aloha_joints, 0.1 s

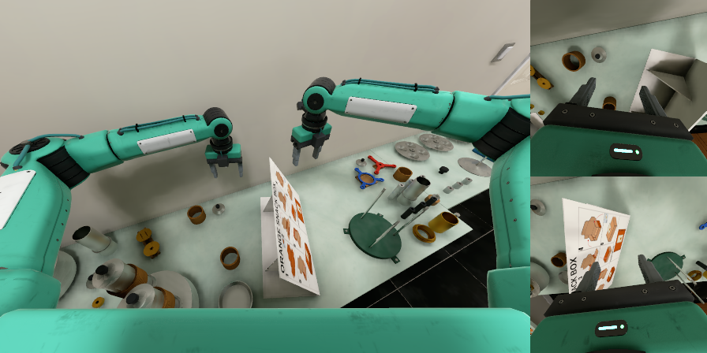R joints 100 35 -97 100 98 -88 38, 589 -141 323, -1 0 -100, 44 -90 -1, 71. L joints 85 35 -88 99 85 -90 68, 592 133 245, 0 1 -100, 6 -100 -1, 83. Torso joints 710. Base. Head 0 47. Camera 138 -4 721, 68 0 -73, 0 -100 0
[1.475, 0.604, -1.532, 1.734, 1.483, -1.571, 1.186, 0.75, 1.746, 0.608, -1.691, 1.738, 1.712, -1.530, 0.665, 0.65, 0.710, 0.000, 0.000, 0.000, -0.001, 0.819]

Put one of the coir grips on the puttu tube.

[1.473, 0.608, -1.531, 1.734, 1.483, -1.568, 1.182, 0.75, 1.747, 0.603, -1.691, 1.735, 1.712, -1.532, 0.666, 0.65, 0.710, 0.003, -0.012, -0.036, -0.001, 0.819]
